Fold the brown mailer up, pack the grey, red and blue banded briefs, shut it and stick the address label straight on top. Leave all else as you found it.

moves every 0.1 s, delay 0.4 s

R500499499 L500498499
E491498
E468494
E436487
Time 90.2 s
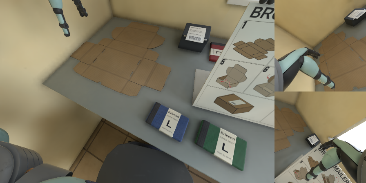C563 R560525297500600500519500598081t513490603i518589604m503590605e618505239 L456536323500600500481500402081t513510603i518411604m503410605e388525278 E513544

E403481
E378476
E363473
E361472
R501498499 E372474
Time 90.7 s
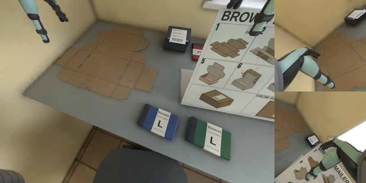C560 R544526307500600500498500600081t513490603i518589604m503590605e613505263 L436536310500600500502500400081t513510603i518411604m503410605e379526252 E500541

L501499499 E395479
E429486
hold
hold
hold
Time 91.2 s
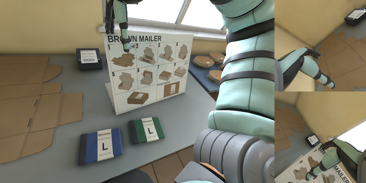C547 R489530314500600500439500579081t513490603i518589604m503590605e570509319 L400540252500600500561500421081t513510603i518411604m503410605e389529171 E462534

hold
hold
hold
hold
E508500
E531499
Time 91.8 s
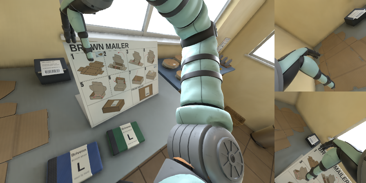C543 R473531309500600500425500567081t513490603i518589604m503590605e552510329 L398542232500600500575500433081t513510603i518411604m503410605e401531151 E451531

E564498
E596496
E618495
E623495
E612496
E585497
hold
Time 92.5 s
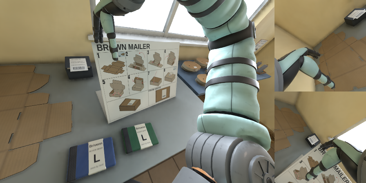C546 R498530314500600500448500585081t513490603i518589604m503590605e580509311 L404541262500600500552500415081t513510603i518411604m503410605e384530183 E468531

hold
hold
hold
hold
hold
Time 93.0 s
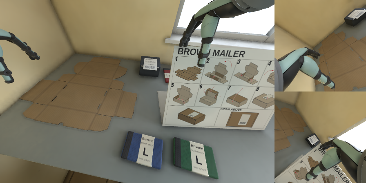C549 R538530307500600500491500600081t513490603i518589604m503590605e610509268 L431540302500600500509500400081t513510603i518411604m503410605e378530240 E496530

hold
L517505513502503496500
L534511527503506492500
L540514532504506490500
L540515532504506490500
L540514531505507490500e524532535
L540514530505507490500e526536532
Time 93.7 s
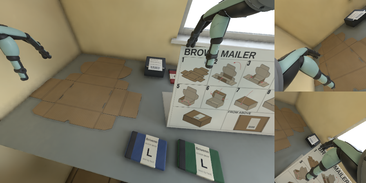C549 R540530306500600500493500600081t513490603i518589604m503590605e611509266 L435541307503600501505501400081t513510603i518411604m503410605e379531246 E497530

L539515531505507489500
L539515532505506489500
L540515532505506490500
L540515531505507490500
L539515531505507490500
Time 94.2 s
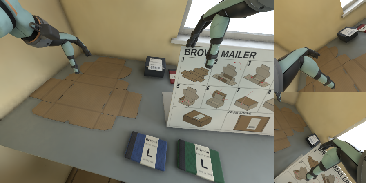C549 R540530306500600500493500600081t513490603i518589604m503590605e611509265 L457550325521598506493507401081t513510603i518411604m503410605e391546265 E497530

L536513529505506490500
L523508517
L507502505
L500499500501500499500
hold
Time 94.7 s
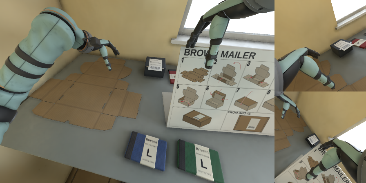C549 R540530306500600500493500600081t513490603i518589604m503590605e611509265 L479559343540591509482517403081t513510603i518411604m503410605e407561277 E497530

hold
hold
hold
L500497498
L499496497
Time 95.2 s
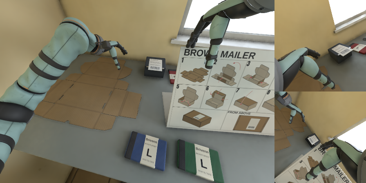C549 R540530306500600500493500600081t513490603i518589604m503590605e611509265 L485561348545589510481520404081t513510603i518411604m503410605e413565279 E497530

hold
L500498499
hold
hold
R500495498 L500494498
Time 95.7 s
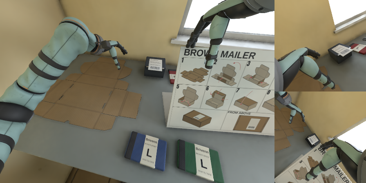C549 R540530306500600500493500600081t513490603i518589604m503590605e611509265 L485561348545589510481521404081t513510603i518411604m503410605e412565279 E497530

R500486496501500500500e499488496 L500484497501500500500e498482496
R499478495e499477492 L499476497e496467491
R499475495e499473491 L499474496e499464489
R500481498e499477494 L500482497e501472491
R500490503e499486498 L500491501e502481494
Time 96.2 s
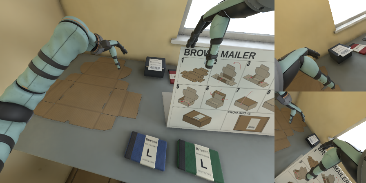C549 R540530306500600500493500600081t513490603i518589604m503590605e611509265 L485560348545589510481521404081t513510603i518411604m503410605e412564279 E497530

R500499505499500500500e499496502 L499501504e501493498
R500502504
hold
L500496498500500500500
hold
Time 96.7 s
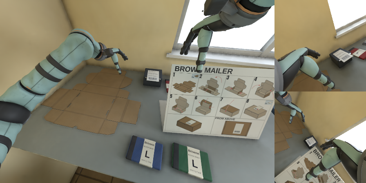C545 R540534314500600501493499600081t513490603i518589604m503590605e610511270 L484564356545589511481522404081t513510603i518411604m503410605e411562284 E497530

Le504505501
Le513519502
L500499499e523531503
Le530533502
Le534532501
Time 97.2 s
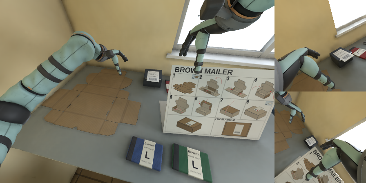C545 R540535314500600500493500600081t513490603i518589604m503590605e610511269 L484565356545589510481521404081t513510603i518411604m503410605e411562283 E497530

Le538528500
Le541524500
Le538517499
hold
R499498499 L500498499
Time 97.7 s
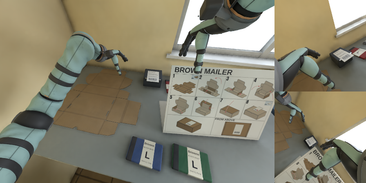C545 R540535315500600500493500600081t513490603i518589604m503590605e610511269 L484565356545589510481521404081t513510603i518411604m503410605e423576284 E497530

hold
hold
hold
B499504500
B495513502
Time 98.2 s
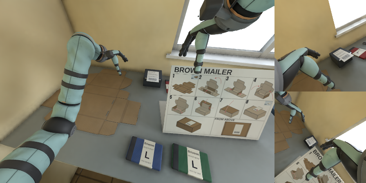C545 R540535315500600500493500600081t513490603i518589604m503590605e610511269 L484565356545589510481521404081t513510603i518411604m503410605e436584283 E497530

B490525504
B485536505
B481545507
B478552508
B477555508
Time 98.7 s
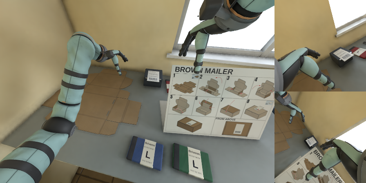C545 R539535314500600499493500600081t513490603i518589604m503590605e608511268 L484565356544589510481520404081t513510603i518411604m503410605e434584283 E497530

B477556508
B478553508
B480548507
B484540506
B488529505
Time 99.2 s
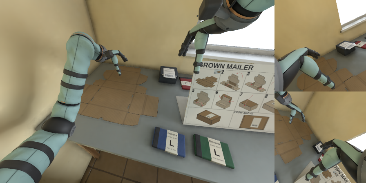C545 R539535314500600500493500600081t513490603i518589604m503590605e610511269 L484565356545589510481521404081t513510603i518411604m503410605e436584284 E497530

B493517503
hold
hold
hold
hold
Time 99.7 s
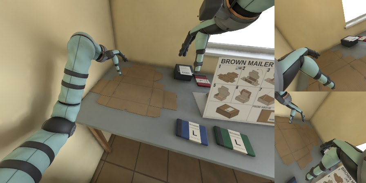C545 R540535315501600500493500600081t513490603i518589604m503590605e612511270 L485565357545588510481521404081t513510603i518411604m503410605e438584284 E497530

hold
hold
hold
hold
hold
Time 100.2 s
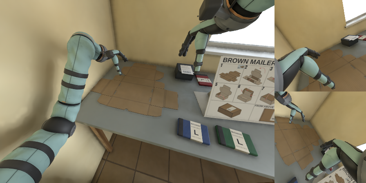C545 R539535315500600500493500600081t513490603i518589604m503590605e609511269 L484565356545589510481521404081t513510603i518411604m503410605e435584283 E497530

hold
hold
R497499498499500501500
R494502498497500504500
R490505498495501508500e499503503
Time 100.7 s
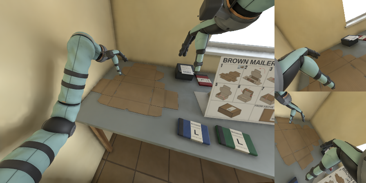C545 R539535315500600500493500600081t513490603i518589604m503590605e610511269 L484565357545589510481521404081t513510603i518411604m503410605e436584283 E497530

R486507497493502511500e500502502
R481507495490503515500e498504505
R476507494486504519500e498506507
R472507494483506522500e498508508
R469505493479509526500e498509508
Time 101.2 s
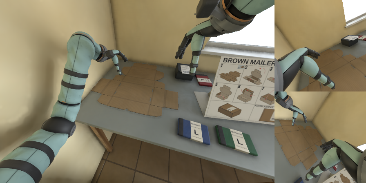C545 R536537314492599494494506600081t513490603i518589604m503590605e610512270 L484565356545589510481521404081t513510603i518411604m503410605e436584283 E497530

R466501493475512530500e498511509
R464494495470516533500e498511509
R464487499465519535500e498511509
R466481507461523537500e498512509
R471475517455527538500e498513509
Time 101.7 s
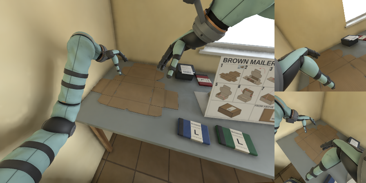C545 R520540310452581467498537593081t513490603i518589604m503590605e609514273 L484565356545589510481521404081t513510603i518411604m503410605e436584284 E497530

R478471529449531539500e498514509
R487470543444534540500e498515509
R498472555440535541500e497517510
R510478565437536543500e498516510
R522488570434537544500
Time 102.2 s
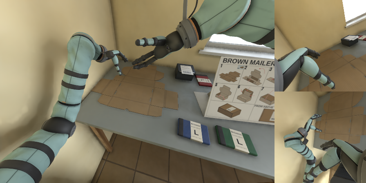C545 R500529314405501468486588545081t513490603i518589604m503590605e607520277 L484565357545589510481521404081t513510603i518411604m503410605e436584284 E497530

R532499569432537546500
R538512563432536548500
R540523553435535549500
R539530540440534549500e493508508
R534534526444533548500e492503507
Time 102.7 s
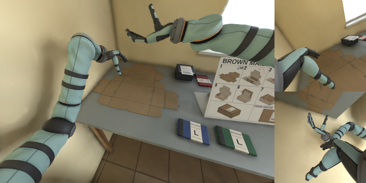C545 R505517352442455568423557472081t513490603i518589604m503590605e606527282 L484566357545589510481521404081t513510603i518411604m503410605e436584283 E497530

R528533513450533545500e492501506
R523530503455533542500e491499506
R517528495460533538500
R513527489464532532500
R510526485468530527500
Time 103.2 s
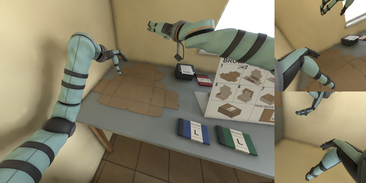C545 R527535376505544590412459525081t513490603i518589604m503590605e603529284 L484565356545589510481521404081t513510603i518411604m503410605e436584283 E497530

R508524483471529523500
R506522482474527519500e491504507
R505519482478524514500e493506506
R504516484481521510500e491502506
R503512486484517508500e492501505
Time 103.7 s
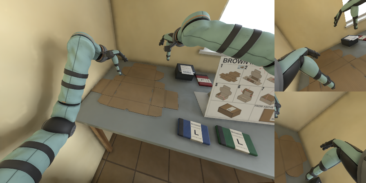C545 R536553371498594535478465591081t513490603i518589604m503590605e600529286 L484565356545589510481521404081t513510603i518411604m503410605e436584283 E497530

R502509487488514506500e494501504
R502506490491510503500e495504504
R501503493494506501500
hold
R499499498500501500500
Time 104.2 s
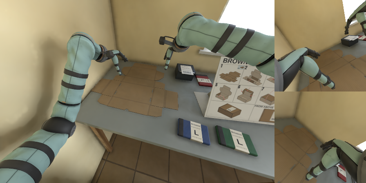C545 R538563362483599503521501598081t513490603i518589604m503590605e597530288 L484565356545589510481521404081t513510603i518411604m503410605e436584283 E497530

hold
R500498499500500500500
R500498499
Rt500503501i500498501m500499500 L504506498498500500500
Rt500512503i500492502m500495501 L513518496495501500500
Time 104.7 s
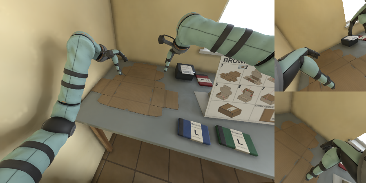C545 R539565359481598497530508595081t513490603i518589604m503590605e596530289 L484565356545589510481521404081t513510603i518411604m503410605e436584283 E497530

R500498498t500504501i500496501m500495500 L519526495494502499500
Rt500508502i500495501m500496500 L521529495493502499500
Rt500517502i500489502m500493500 L521530495493502500500
R499497499t500500499i500498500m500497500 L520529495493502500500e505505497
R499497498t500497498i500500499m500496500 L517531497494502499500e500504497
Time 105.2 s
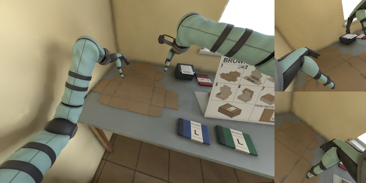C545 R539565359481598497530509595077t513496605i518584606m503587606e597530289 L488571355545589506480516403081t513510603i518411604m503410605e437585283 E497530

L512533499496502499500
Rt500500499i500499499m500496500 L508534502498501500500
Rt500502500i500497500 L505535504499500500500e499508495
Rt500510501i500495501m500497500 L502526503e493503498
R499497499t500501500i500499500m500499500 L499511500
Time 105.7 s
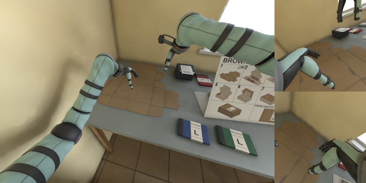C545 R539565359481598497529509595067t513501605i518579606m504580606e596530289 L499589354546588493476504403081t513510603i518411604m503410605e441590281 E497530

R499497498t500508500i500496500m500497500
Rt501517498i500489499m500494499
Rt500500499i500501500m500499500 L500498499
Rt500491500m500503500
Rm500504500
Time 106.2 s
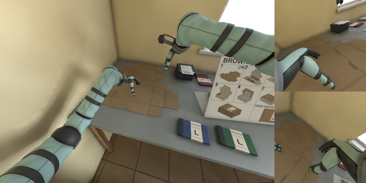C545 R539564359481598497530509595059t513505605i518576606m504577606e596529288 L501603355546588491476503403081t513510603i518411604m503410605e440593278 E497530

R499497498m500502500
hold
hold
hold
L499506499
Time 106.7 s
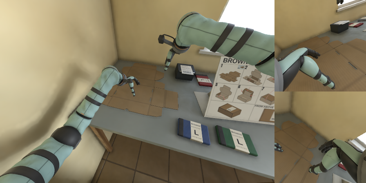C545 R539565359481598497530509595060t513503605i518576606m504576605e596529288 L501603356546588491476503403081t513510603i518411604m503410605e440594278 E497530

L499514498
L499517498
L499515498
L499509498
hold
hold
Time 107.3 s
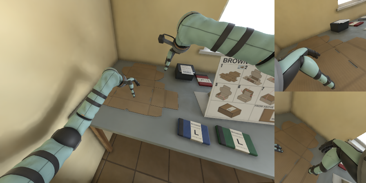C545 R539564359481598497530509595062t513502605i518576606m504577605e596529288 L501607356546588491476503403081t513510603i518411604m503410605e440596276 E497530

hold
L500500499
L500501499
L500502499
L500502499499500500500
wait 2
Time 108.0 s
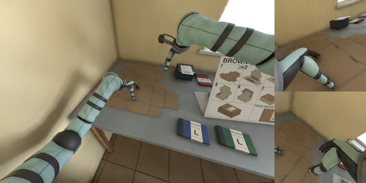C545 R539564359481598497530509595062t513502605i518576606m504577605e596529289 L501611355546588491476503403081t513510603i518411604m504410605e440597276 E497530

L500502498m498500501
L499502492
L497502486
L496502484m498504501
L496502483498501500500m498507502
L496502483m498510502
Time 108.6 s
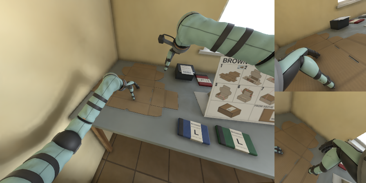C545 R539564359481598497530509595062t513502605i518576606m504577605e596530289 L501611356546588492476504403081t513510603i518411604m504410605e440597276 E497530

L496502483m497511502
L496502483m497512502
L497503484m497512502
L498503490m497512502
Lm497513503
